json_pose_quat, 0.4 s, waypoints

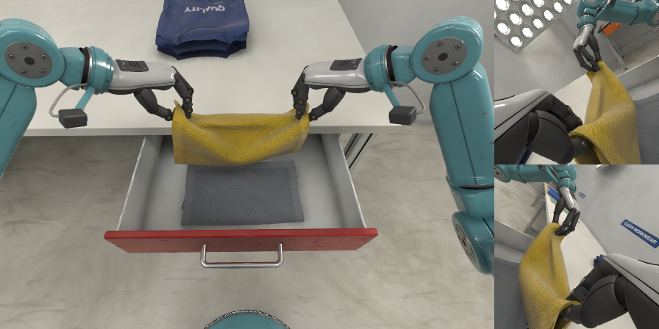R 537 -108 893, 9 23 -97, 50 83 25, 1, tips 14 34 125, 19 50 125, 3 51 126. L 533 131 894, 10 -24 -97, -52 82 -25, 3, tips 16 -40 123, 22 -58 125, 4 -57 125. Base. Head 0 56. Camera 197 0 1219, 56 0 -83, 0 -100 0
{"right": {"position": [0.537, -0.108, 0.893], "rotation": [0.012, 0.265, 0.956, 0.126], "gripper": 0.001, "thumb": [0.014, 0.034, 0.125], "index": [0.019, 0.050, 0.125], "middle": [0.003, 0.051, 0.126]}, "left": {"position": [0.533, 0.131, 0.894], "rotation": [0.014, -0.274, 0.953, -0.130], "gripper": 0.003, "thumb": [0.016, -0.040, 0.123], "index": [0.022, -0.058, 0.125], "middle": [0.004, -0.057, 0.125]}, "base": [0.000, 0.000, 0.000], "head": [0.001, 0.978]}

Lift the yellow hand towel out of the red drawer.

{"right": {"position": [0.551, -0.108, 0.883], "rotation": [-0.007, 0.267, 0.956, 0.120], "gripper": 0.000, "thumb": [0.017, 0.055, 0.118], "index": [0.019, 0.038, 0.121], "middle": [0.005, 0.045, 0.123]}, "left": {"position": [0.548, 0.131, 0.884], "rotation": [-0.002, -0.275, 0.953, -0.125], "gripper": 0.000, "thumb": [0.016, -0.050, 0.119], "index": [0.020, -0.048, 0.122], "middle": [0.004, -0.054, 0.123]}}
